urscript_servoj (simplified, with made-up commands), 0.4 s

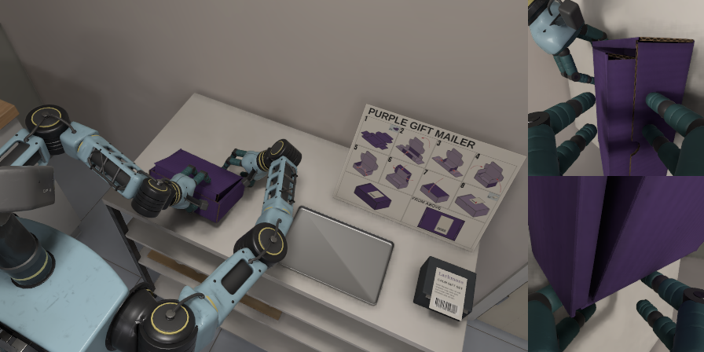R joints 69 15 -62 38 104 -76 -78, 621 -59 42, -2 70 -71, 3 71 70, 45, tips 18 -30 131, 19 31 131, -19 30 131, -19 -29 131. L joints 90 14 -96 116 41 -94 101, 468 -32 130, 72 -3 -69, -69 3 -72, 48, tips 19 37 131, 19 -28 131, -19 -28 131, -19 36 131. Torso joints 633. Base. Camera -44 -445 1029, 56 24 -80, 44 -90 3
right: servoj([1.1958, 0.2670, -1.0769, 0.6553, 1.8180, -1.3205, -1.3669])
right: rq_move(153)
right: set_thumb([0.018, -0.030, 0.131])
right: set_index([0.019, 0.031, 0.131])
right: set_middle([-0.019, 0.030, 0.131])
right: set_ring([-0.019, -0.029, 0.131])
left: servoj([1.5626, 0.2452, -1.6810, 2.0290, 0.7212, -1.6327, 1.7568])
left: rq_move(144)
left: set_thumb([0.019, 0.037, 0.131])
left: set_index([0.019, -0.028, 0.131])
left: set_middle([-0.019, -0.028, 0.131])
left: set_ring([-0.019, 0.036, 0.131])
set_torso([0.633])
set_base([0.000, 0.000, 0.0000])

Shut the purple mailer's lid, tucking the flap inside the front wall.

right: servoj([1.1593, 0.3275, -1.0774, 0.7865, 1.8155, -1.3036, -1.3219])
right: rq_move(141)
right: set_thumb([0.019, -0.031, 0.131])
right: set_index([0.019, 0.035, 0.130])
right: set_ring([-0.019, -0.030, 0.131])
left: servoj([1.5141, 0.1617, -1.9263, 2.0987, 0.3466, -1.7471, 1.9979])
left: rq_move(138)
left: set_thumb([0.019, 0.034, 0.131])
left: set_index([0.019, -0.033, 0.131])
left: set_middle([-0.019, -0.034, 0.131])
left: set_ring([-0.019, 0.033, 0.131])
set_torso([0.636])
set_base([0.000, 0.000, -0.0003])
